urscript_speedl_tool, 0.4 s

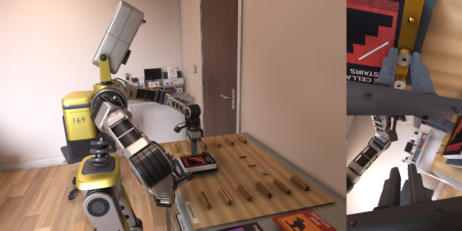R -28 457 945, 13 -19 97, 57 82 8, 13. L 75 519 1150, 0 100 0, -15 0 99, 20. Base. Camera 604, -1 27 96, 100 5 0

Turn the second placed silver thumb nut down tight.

speedl(in_tool([0.000, 0.000, 0.000, 0.00, 0.00, 0.00]), a=5) # right
rq_move(226) # right
speedl(in_tool([0.001, -0.002, 0.002, 0.00, 0.01, 0.98]), a=5) # left
rq_move(255) # left
set_base([0.000, 0.000, 0.000])
